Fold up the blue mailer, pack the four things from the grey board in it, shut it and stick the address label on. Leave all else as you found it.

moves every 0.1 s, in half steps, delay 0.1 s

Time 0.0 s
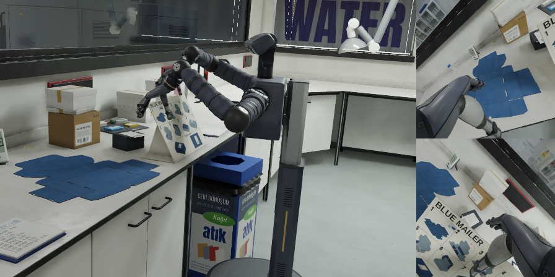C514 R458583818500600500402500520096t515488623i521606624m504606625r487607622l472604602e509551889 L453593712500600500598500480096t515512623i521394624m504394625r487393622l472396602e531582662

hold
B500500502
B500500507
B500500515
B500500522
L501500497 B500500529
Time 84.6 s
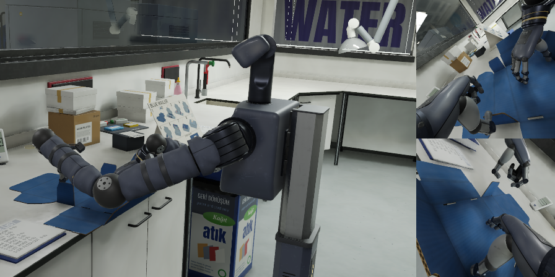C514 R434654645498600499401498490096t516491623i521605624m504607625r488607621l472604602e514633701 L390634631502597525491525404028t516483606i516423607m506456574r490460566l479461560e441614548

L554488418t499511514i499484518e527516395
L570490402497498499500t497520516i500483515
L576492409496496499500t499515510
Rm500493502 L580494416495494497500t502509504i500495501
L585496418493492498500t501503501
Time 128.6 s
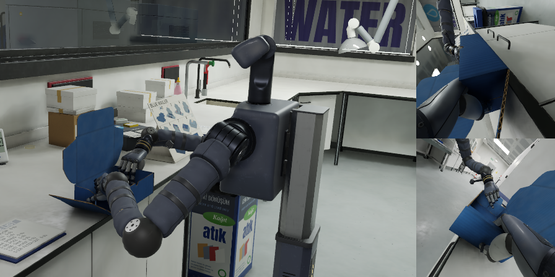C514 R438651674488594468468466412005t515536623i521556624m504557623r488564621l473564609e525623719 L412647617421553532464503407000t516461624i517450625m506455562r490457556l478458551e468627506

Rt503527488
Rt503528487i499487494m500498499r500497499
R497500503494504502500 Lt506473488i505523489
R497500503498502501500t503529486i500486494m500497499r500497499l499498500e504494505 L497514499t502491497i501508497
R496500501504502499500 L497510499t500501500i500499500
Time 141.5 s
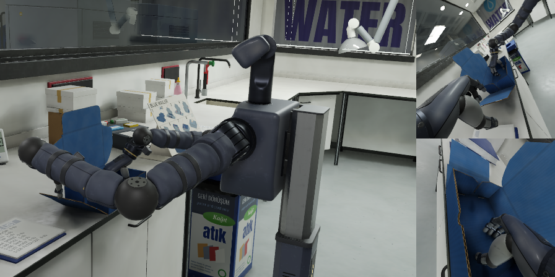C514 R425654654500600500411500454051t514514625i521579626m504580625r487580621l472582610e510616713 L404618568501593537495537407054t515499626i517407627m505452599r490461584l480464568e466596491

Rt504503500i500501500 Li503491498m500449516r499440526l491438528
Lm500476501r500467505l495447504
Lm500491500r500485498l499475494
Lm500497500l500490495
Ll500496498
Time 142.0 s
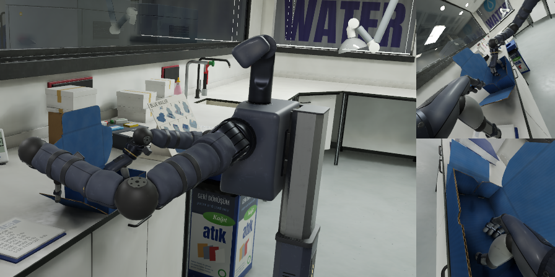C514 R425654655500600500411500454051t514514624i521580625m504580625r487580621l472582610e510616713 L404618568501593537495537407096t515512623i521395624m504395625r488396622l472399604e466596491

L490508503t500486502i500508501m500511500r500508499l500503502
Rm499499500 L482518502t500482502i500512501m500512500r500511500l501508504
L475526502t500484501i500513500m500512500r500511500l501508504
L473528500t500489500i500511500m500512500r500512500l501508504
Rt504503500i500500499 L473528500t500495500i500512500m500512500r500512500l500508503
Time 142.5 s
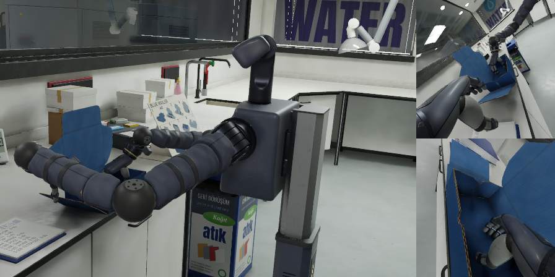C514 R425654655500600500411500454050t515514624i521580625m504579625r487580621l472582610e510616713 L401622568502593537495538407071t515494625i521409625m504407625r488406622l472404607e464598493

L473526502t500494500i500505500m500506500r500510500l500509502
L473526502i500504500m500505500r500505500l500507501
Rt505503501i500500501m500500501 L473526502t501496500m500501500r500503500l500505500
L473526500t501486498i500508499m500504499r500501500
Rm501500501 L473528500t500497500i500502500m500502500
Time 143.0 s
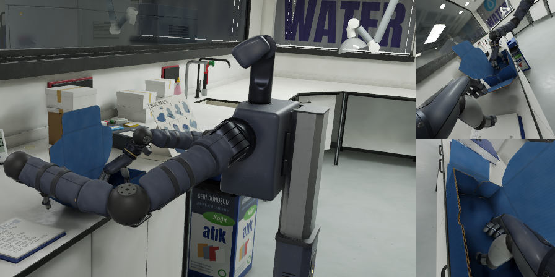C514 R425654655500600500411500454050t515514624i521579625m504579625r487580621l472582610e510616713 L395629568502593538495538407054t515487625i520418625m504418625r488418622l473417609e461603498

L478530503500504500500t500503500m500501500
L487532506499508498500
L492534509497512499500t500504500
L494536508498514501500
L494536508500514500500
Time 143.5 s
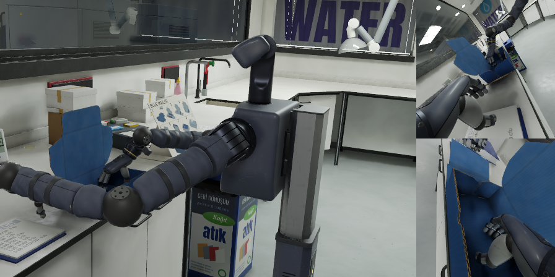C514 R425654655500600500411500454050t515514625i521579626m504579625r487580621l472582610e510616713 L391637569505593537489537408052t515487624i521420625m504419625r488418622l473417609e456607504

Rt504503500i499500500 L494536508500514500500
L495528506500510500500
hold
hold
Rt504503500m500501501 L496502501
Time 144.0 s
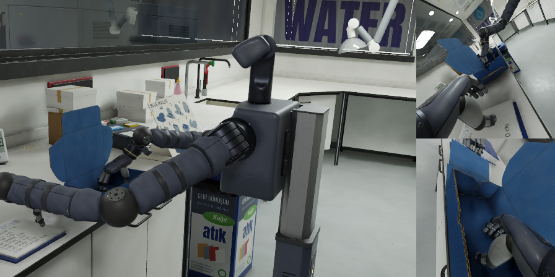C514 R425654655500600500411500454050t515514625i521579625m504579625r487580621l472582610e510616713 L391643571508593537481537409052t515487624i521420625m504419625r488418622l473417609e453610510

hold
L502508525500510500500
Rm500501500 L510518564500526500500
L514506577499528498500e469502554
L513472559497516499500
Rt504504500 L510446539
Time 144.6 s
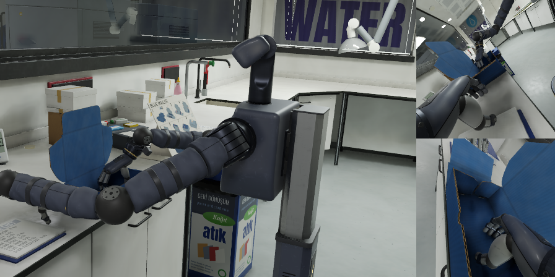C514 R425654655500600500411500454050t515514624i521579625m504579625r487580621l472582610e510616713 L394645581513593535468538413052t515487624i521420625m504419625r488418622l473417609e449611518

L512440536
Rm499501501 L513444542
L515452552502500499500
L517458560
L520464563
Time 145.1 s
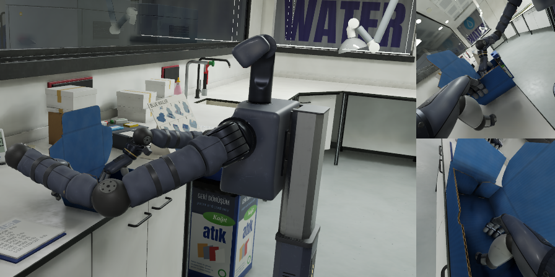C514 R425654655499600500411500454050t515514624i521579625m504579625r487580621l472582610e510616713 L398629593513593534467537413052t515487624i521420625m504419625r488418622l473417609e447608519

L519474559
Rm500502500 L513484548m500499500e492496513
L513492546e492496513
L517496553
Ri501499500 L519508559
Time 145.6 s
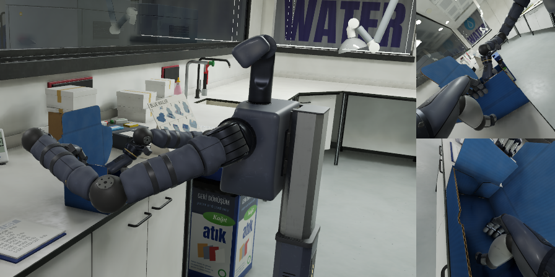C514 R425654655499600500411500454051t515514624i521580625m504580625r487580621l472582610e510616713 L404622607513593535467537413052t515487624i521420625m504420625r488418622l473417609e444607524

Rm500501501 L516524556
L513538546
Rm500500501 L509548535i501498500
L505552523
L500552515
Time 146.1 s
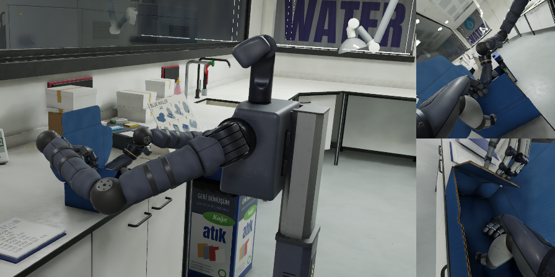C514 R425654655499600500411499454051t515514624i521580625m504580625r487580621l472582610e510616713 L409628620514593535467537413053t515487624i521419625m504419625r488418622l473417609e444611530

L499546509496500501500
L497542505490500503500m500502500
Rt504504501i500499500 L497538505487500504500t500494500i499503500m500501500r500505500l500504500
Rm500500501 L497534505485500505500t501480498i499510499m500505499
L497530503482500508500t502468494i499516498m500508499
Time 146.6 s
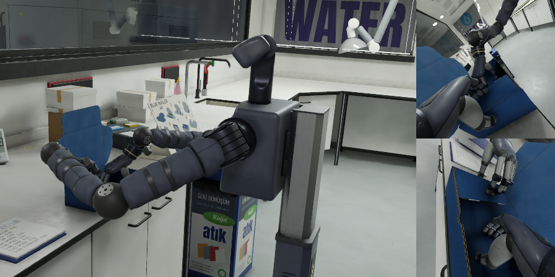C514 R425654655499600500411499454051t515514624i521579625m504580625r487580621l472582610e510616713 L409640622512595530466532412055t515488624i521419625m504418625r488420622l472418609e445615532

L497530503480500509500t502476496i500511499m500505499e491486505
Rt504504500i500501500 L499528504483500505500t501483497i500507499
Lt501486497i500507499
Lt501482496i500509498m500503500r500501500l500501500
Lt501486498i500507499m500505500r500506500l500506500
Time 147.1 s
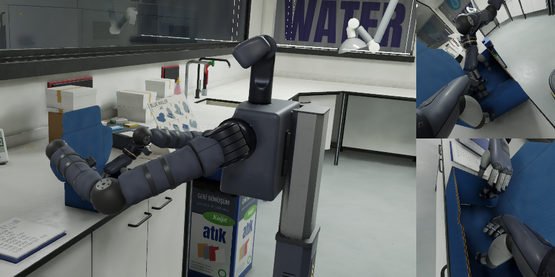C514 R425654655500600501411500454050t515514625i521579625m504580625r487580621l472582610e510616713 L409644621505599516465517408037t515477623i521428625m504424624r488423622l472421609e443612533

Lt501490499i500504500m500503501
Rm500499500 Lt501494500i500502500m500500501
L501522508494502500500t501488498i500505499m500501500
Rt504504499m500499500 L499542503483502505500t501484497
L496542499479500507500t503472492i500510498m500504499
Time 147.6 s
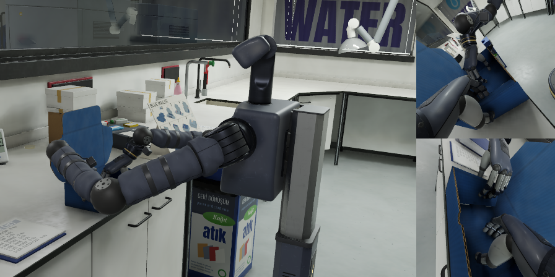C514 R425654655500600500411500454051t515514625i521579625m504580625r487580621l472582610e510616713 L409645621505599515465516408036t515479624i521429625m504427625r488429622l472427609e443612533

L496526499487500504500t503472492i500510498m500504499
Rt504505500 L498514501492500502500t503472491i499513497m500507499r500503500l500504500
L499512503t502474491i499514497m500507499r500505500l500505500
L499512503496500499500t503473489i499517495m500507498r500505500l500505500
L496512501t503471489i500518495m500507498r500504500l500504500
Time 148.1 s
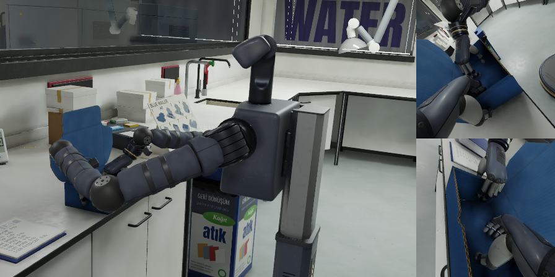C514 R425654655499600500411499454051t515514624i521579625m504580625r487580621l472582610e510616713 L408650619500600503465502407022t515469623i521433624m504432624r488431622l472429609e442611534

L496514499t504469488i500519494m500508498r500505498
Rt504505501 L495514497t504468487r500506498
Ri499499500 L494514495502500499500t504468486i499519494
Rm501498500 L494512494507500496500t504467485i499519493m501508497
L493512492513500494500
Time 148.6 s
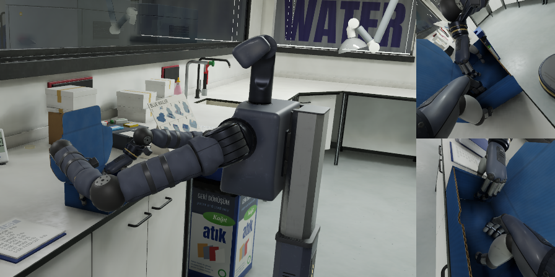C514 R425654655499600500411500454050t515515624i521580625m504580625r487580621l472582610e510616713 L408650619500600502464502407019t515468623i521435624m504434624r487434621l472434609e442611534

L493512492518500492500t504467484i499521492m501509496
Rt504504500m500498500 L494510495522500491500t505467484i499523492m500511496r501506498l500501500
Rt504504500 L495508497524500490500i499523491m500511496l500503500
L497504503526500490500t505472485i500520492m500507498l500504500
Ri501501501 L497504503530500488500
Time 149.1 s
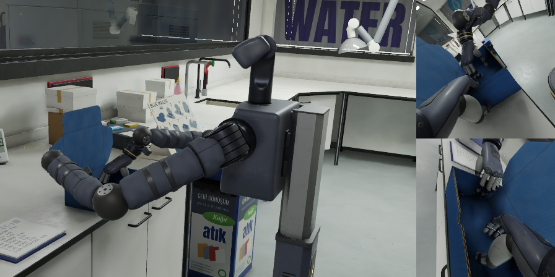C514 R425654655500600500411500454050t515514625i520578625m504578625r487580621l472582610e510616713 L407650617506598517465519408004t515459620i520441623m504440622r488439620l472434609e445615530

Rm500500501 L497504503524500490500t505471485r500503500l501503499
L499504503513500494500i494518492r500502500
Lt503469483i493517492r500502500
Ri501501500m499501500 Lr500503499l500502500
hold
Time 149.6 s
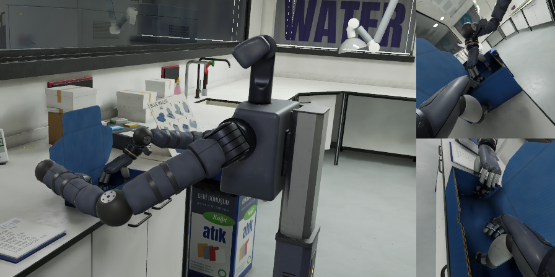C514 R425654655499600500411499454049t515514624i521578626m504578626r487580621l472582610e510616713 L407650617512594533466535413004t515461621i521442624m504441623r488440620l472436609e447618529

R502518499t501506500i500494500m500494500r500495500l500497500 L497506505503498497500
R502504499t500505500i500495500m500495500 L497506505497498499500
R501484497500502500500t500505500m500495500r500495500l500497500 L498506507492498502500t505470485i501518492m500506497
R502460493499504503500t499504500i500494500m500495500r500495500l500497500 L499506509489498504500
R505440484497506505500t499504500i500494500m500495500r500495500l500497500 L501504504487498504500t505473486i500521490m501508496r500504499
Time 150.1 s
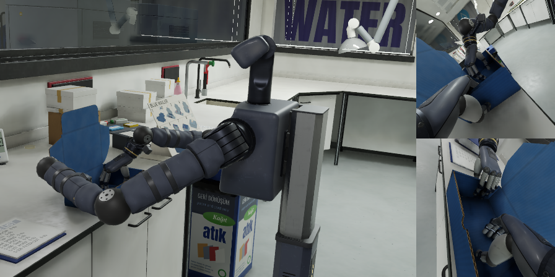C514 R425651654500600500411500455039t516520625i521574626m504573625r487574621l472578610e510616713 L407650617510596527465529411003t515459621i521441624m504440623r488440620l472437609e447617530

R507432475497508505500t500504500i500494500m500495500r500495500l500497500 L501506504487498504500e492482501
R507428468497510505500t500504500i500494500m500495500r500495500l500496500 L501506502490500503500
R506428467497512505500t500505500i500494500m500495500r500495500
R503444457497510505500t500505500i500494500m500495500r500495500l500496500
R498466440499508503500t500505500i500493500m500495500r500495500l500496500
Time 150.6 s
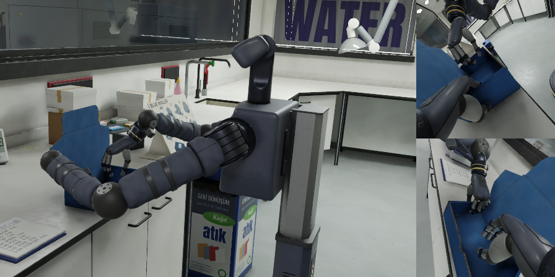C514 R427632646494600498407494464024t515526625i521564626m504565626r487566621l472573610e506611712 L407650618507598519465521409003t516459621i522441624m505441622r488441620l473438609e445614530

R495484426500508500500t500505500i500493500m500495500r500495500l500495500 L500508500499502498500
R493488420500510500500t500505500i500493500m500494500r500495500l500494500e454488448 L500508500499506498500t503473486i498520491r500504499l500501500
R494488422500510500500t500505500i500493500m500494500r500495500l500494500 L500508500500508500500
R494488422500508500500t500505500i500493500m500494500r500495500l500494500 L500508500500506500500
R493496431500506500500t500505500m500494500r500495500l501494500 L500508500497506499500
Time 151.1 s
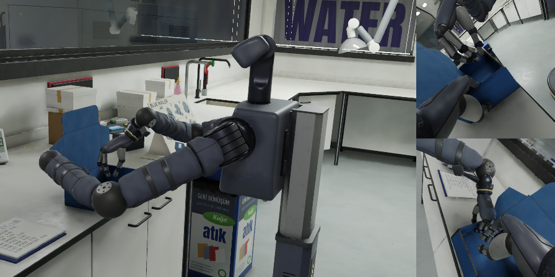C514 R426627626493600498404493472007t515534625i521554626m504556626r487558622l472565610e494608700 L407650618508598519461521410003t516459621i521441624m505441622r487442620l473439609e444614532

R491506444t500505500m500495500r500495500l501494500 L500508500497506499500m500508496r501504498l500501500
R488514456500502500500t500505500r500495500l500494500 L500508500500506500500
R486518462t500506499l500494500 Lt502474487l500501500
R490516474t501510496i500496498m500497498l500495499
R494508489t500505498i500499499m500499499
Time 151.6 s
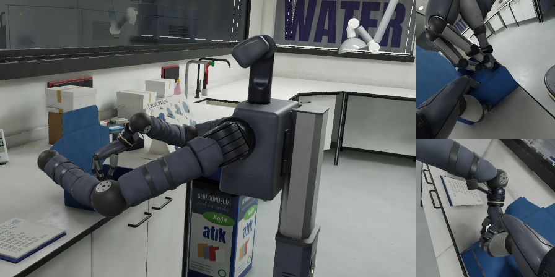C514 R423630612493600498404493474000t515539625i521550625m504550626r487551622l472555610e488608687 L407650618509598519457521412003t516459621i521441624m505441622r488443620l473440609e444614533

Rl500499500
Rt501505499i500499500
hold
hold
Ri500499499
hold
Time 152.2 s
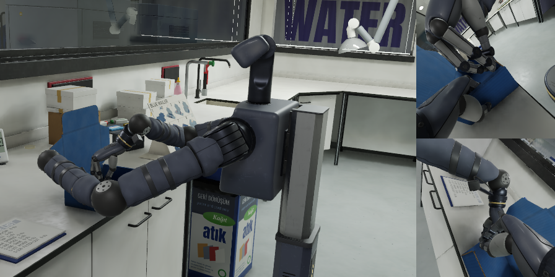C514 R423630611493600498404493474000t515540624i521550626m504550625r487551622l472553609e488608686 L407650618509598519457521412003t516459621i521441624m505441622r488443620l473440609e444614533

Lt501475487m500508495l500501500
Rt500503499
hold
Ri500501500
Ri500501500 Ll500499500
hold
hold
Rt501504498
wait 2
R502508508500494500500
R506514511500490500500
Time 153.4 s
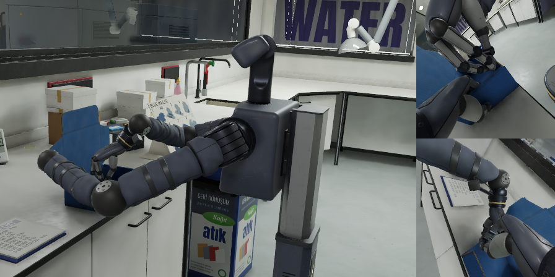C514 R423630611493600498404493474000t514539624i521548625m504550625r487551622l472553609e488608686 L407650618509598519457521412003t516459621i521441624m505441622r488443620l473440609e444614533

R503518510
R501520504 L502510499
R498522501
R499522498 L500512500
R500526500t501511496i500498498m500498499
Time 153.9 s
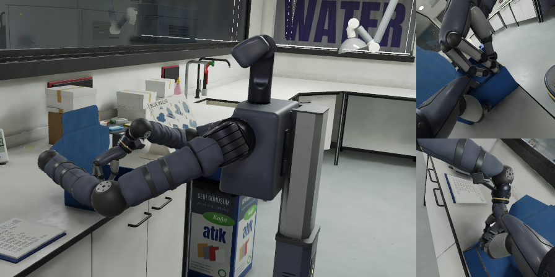C514 R423634613493600498405493470000t514539624i521548625m504550625r487551622l472553609e490611688 L407650618509598519457521412003t516459621i521441624m505441622r488443620l473440609e444614533

R498530501t504526488i499489494m501493497 L500512500
R494530502t507539477i498481489m501489494 Lm500509495r500504498l500501500
R492528502501500497500t508539476i497481488m501489494
hold
Ri496477487m501488494r500496500l500496500
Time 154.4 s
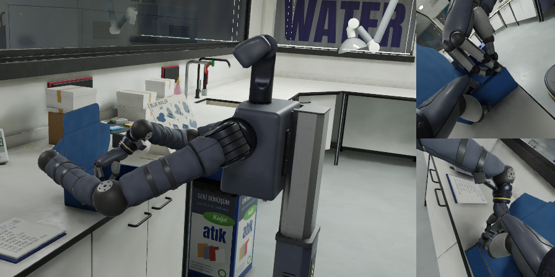C514 R424635612493600497405492469000t513545621i522548625m504549625r487551622l472553609e490611688 L407650617508598519458521412003t515459621i521441624m504442621r488443619l473441609e444614533

Ll500499500
R492526507t508536478i496475487
Ri496476487 Lt501480491i500516493m500507496r501503499
Rm502489493 Lt500493498i500505498m500502499r500501500
L501510502t500501500i500499500m500499500r500499500
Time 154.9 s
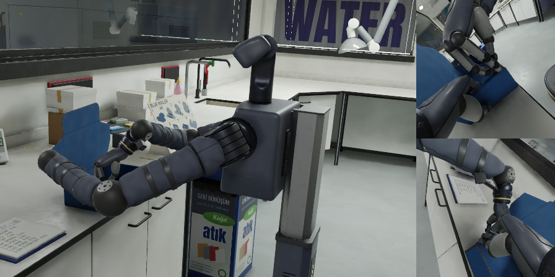C514 R424635612493600497405492469000t513547621i522547625m503548625r487547622l472549609e490612688 L407650617508598519458521412003t515460621i521441624m504442621r488443619l472440609e444614533

L501508502t500502500i499498500m500498500r500498500l500498500
L499506503t500502500i500497500m500497500r500496500l500497500
Rt509535477 Lt501503500i500496500m500496500r500495500l500496500
R491520505t508534478i496477487m502489493 Lt501509501i500494501m500495502r500493501l500492500
R491494505t506522488i498489494m501498497r499508501l498507501 L494502500t501511502m500495503r500493501l500493500
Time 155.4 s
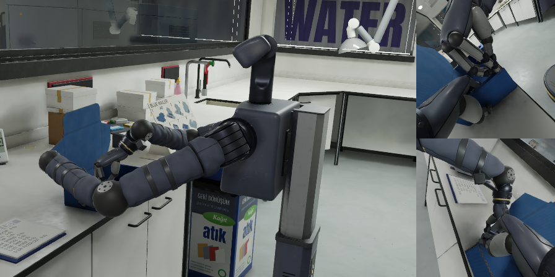C514 R424635612493600497405492469000t512547622i522547624m503548625r487547622l472549609e490612688 L408651618509598518457520412012t515464622i521437624m504438622r488439620l472437609e444614533

R491464511501500497500t503493500i501512501m499517502r499521502l497517502e492472507 Lt500508502r500495501l500495500
R497456543501492497500t503470503i501531502m500529502r500526501l500529500e503468535 Lm500497501r500497501
R503470583503486497500t502466504i500526501m500526501r500523499 Li500499500m500498501
R506488611503482495500t501475502i499520499m501515498r501512498
R504496625500480494500r501507499l502506499 L501494504498498501500
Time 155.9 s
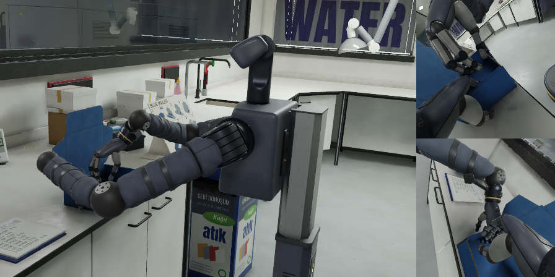C514 R423629622495600499407495464034t515524624i522572627m503575627r487573623l471576610e491607695 L407651617509598519457521412027t515475624i521432625m504432625r488432621l472430609e444614533

R500508624502480493500 L502466506494486502500
R499522614503484495500 L507432502489474504500
R503552587501492497500 L514410483478480509500
R504584560 L515412468468494512500
R501602531 L509446476477500507500
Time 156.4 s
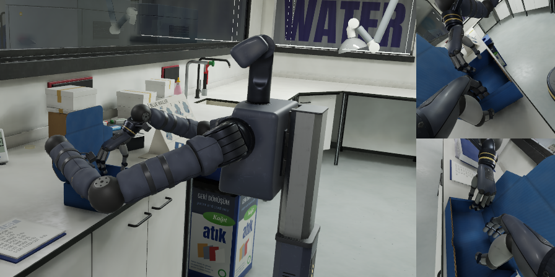C514 R424634653500600500413500451050t515514624i521579625m504579625r487580622l473582609e505608713 L408638616503599510468510406028t515475624i521432625m504432625r488431621l472430609e443608529

R497600511 L501484491
R497578499e513528494
R499548496 L497500499500500500500
R502524499
R504524501i500500501m500500501
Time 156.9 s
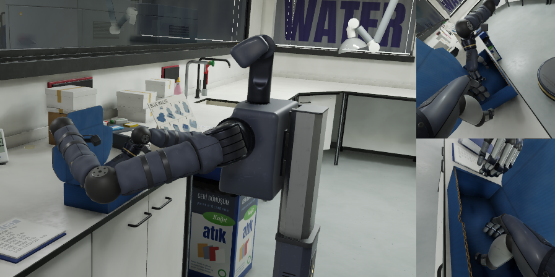C514 R424654656500600500413500451052t515513624i521579625m504579625r488580622l473582609e510616713 L409631613500600500469500405028t515475624i521432625m504432625r488431621l472430609e441602528

Rt501502501 L497504503
hold
L496504501
Rm501501500 L490516503500502500500
L485530505502504499500
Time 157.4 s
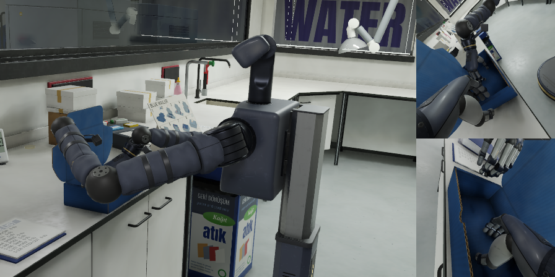C514 R424654656499600500413499451051t514513624i521579626m504579625r488580622l473582609e510617713 L410631613500600500469500405028t515475624i521432625m504432625r488431621l472430609e441603528

Rt502502500 L488532502501504497500
L493528498
Rt502503501 L492534494
Rt502502501i500499500m499500500 L491540490
L490540488m500497504
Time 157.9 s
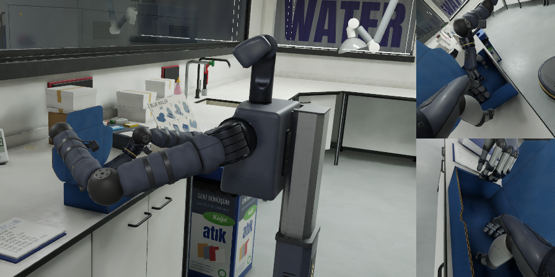C514 R424654657499600500413499451050t514515624i521581626m505580625r488580622l473582609e510617713 L409635614500600502466502406026t515475624i521433625m504434622r488431621l472430609e441605530

hold
Rt503499500i500498499 Li500498501m500496505
R496526501499500498500 Lm500496506
Rt504499500 Lm499495506
Rt504498500 Lm499495506
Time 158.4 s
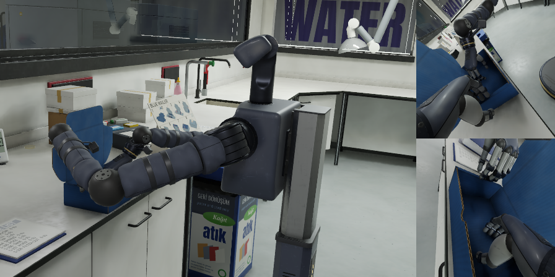C514 R425654657500600500413500450048t514516624i521579625m504579625r488580622l473582609e510616713 L408635614500600504466503406027t515475624i521432625m504433622r488431621l472430609e442605529

Ri500501500 Lm499495506
R498520501t504493501i500506501m501505501r500505500l500505500 L491534490m499494506
R498500501t504490501i500509501m501508501r500506500l500506500 L491506490m499494507
R496482499498504501500t505489501i500509500m501508500 L491476486m499494506
R487472498499518509500t500495500m500506500 L497450470m500495504e496466482
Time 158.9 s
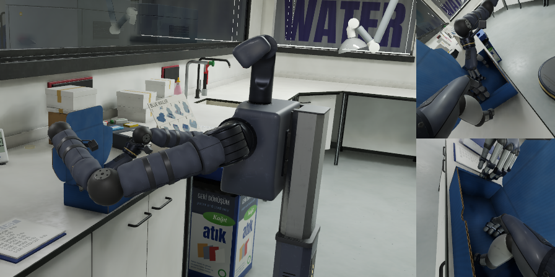C514 R425653657500600500413500451061t517509625i521585626m504585626r487585622l473587609e510616713 L408634613500600502466502406029t515475624i521431626m504430628r488431621l472430609e441605529

R487476498499536517500t498500500i500500499m499500500 L507430449498496501500t500504500i500497500m500497499r500496500l500496500
R489488497498550526500t497502500i500498500 L524434438503486501500t500512500i500489500m501490497r500487500l500488500
R486496496497558530500m500498500 L534450441508472499500t500513500i500489499m500492496l501490500
R480500496497560530500 L541470451514458498500t500509500r500492500l501494500
R476502497498560532500 L546482460516448497500i500497500l500496500
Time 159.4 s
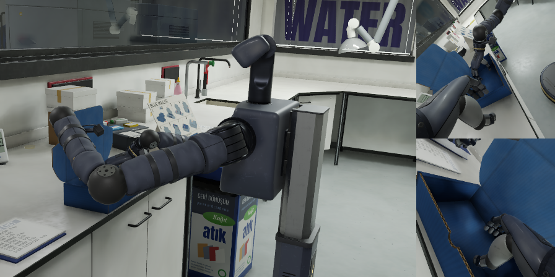C514 R420649657483598501403483484064t516508625i521586625m504586626r487586622l473588609e513622711 L412619600500600504477504403048t515484624i521422626m504420627r488421621l472420609e446598515

R477502495500560532500 L550484465516446499500
R482500495498556528500e485540440 L548484472516450499500
R480500502499534517500 L531490484510470499500
R476500510
R473502521501502502500
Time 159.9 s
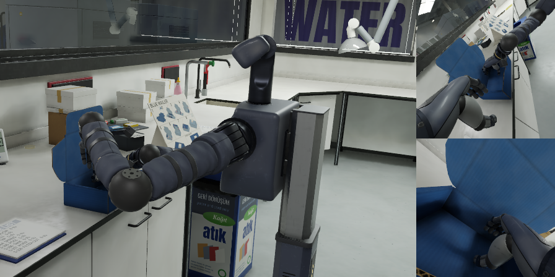C514 R413649657462592513414460530063t515508625i521585625m504586625r487586622l473588609e511632698 L423615592496598517520517404054t515488624i521419626m504418626r488418622l472416609e462592493

R476502529500502500500
R480500536
R480500536
R480500536 L502500499
R481502533500502500500
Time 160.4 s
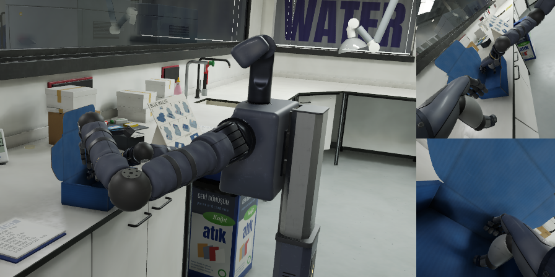C514 R407649665462592514414460531063t515508625i521585625m504585625r487586622l473588609e510630700 L423615592496599517520517403054t515488624i521419626m504418626r488418622l472416609e462592493

R487502525
R494494514
R509470501
R521442493e495480516
R529412493e490468520
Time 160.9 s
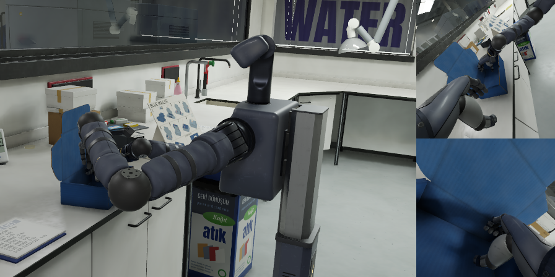C514 R406645669462592514414460532063t515508625i521585625m504585625r487586622l473588609e509629702 L423615593497599517520517403054t515488624i521419626m504418626r488418622l472416609e462592493

R537396503t500494500i500506500m500506500r500506500l500505498e488464523
R554402525499502498500t500489500i500511500m500511500r500511500l499510496e506466538
R571418551498502492500l500508497
R577434572493504485500l500505498
R581448581491508478500l500501500
